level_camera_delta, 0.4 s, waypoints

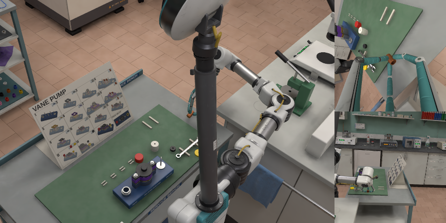R 172 1311 1279, -40 79 -46, 52 61 60, 16, tips 0 -12 197, 14 7 198, -14 7 198. Camera 1375, 3 72 70, 100 -5 0

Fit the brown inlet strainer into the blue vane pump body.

R481500485532500475485t500500501i486498496m514498496
